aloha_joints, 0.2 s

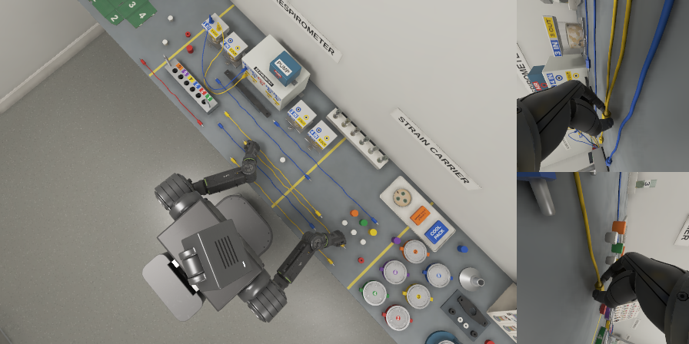R joints -13 13 -6 95 -45 -52 14, 414 -366 14, 2 -74 -67, 100 2 0, 3, tips 13 28 103, 14 51 104, 6 36 55, -8 34 50, -18 33 45. L joints -10 11 -22 95 -52 -67 24, 402 274 15, -1 74 -67, -100 -2 0, 3, tips 13 -28 104, 14 -50 104, 6 -37 56, -8 -34 50, -18 -33 45. Torso joints 858. Base. Camera 221 -8 1428, 9 10 -99, 75 -67 0
[-0.178, 0.191, -0.384, 1.659, -0.915, -1.171, 0.425, 0.04, 0.013, -0.028, 0.104, 0.014, -0.050, 0.104, 0.006, -0.037, 0.056, -0.008, -0.034, 0.050, -0.018, -0.033, 0.045, -0.224, 0.226, -0.109, 1.652, -0.783, -0.899, 0.250, 0.04, 0.013, 0.028, 0.103, 0.014, 0.051, 0.104, 0.006, 0.036, 0.055, -0.008, 0.034, 0.050, -0.018, 0.033, 0.045, 0.858, 0.000, 0.000, 0.000]

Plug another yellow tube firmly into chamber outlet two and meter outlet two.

[-0.200, 0.222, -0.345, 1.823, -0.827, -1.203, 0.332, 0.00, 0.013, -0.032, 0.103, 0.014, -0.046, 0.104, 0.006, -0.037, 0.054, -0.008, -0.035, 0.048, -0.018, -0.034, 0.044, -0.260, 0.243, -0.117, 1.823, -0.721, -0.983, 0.139, 0.00, 0.013, 0.031, 0.102, 0.014, 0.049, 0.103, 0.006, 0.037, 0.053, -0.008, 0.035, 0.048, -0.018, 0.034, 0.044, 0.858, 0.000, 0.000, 0.000]
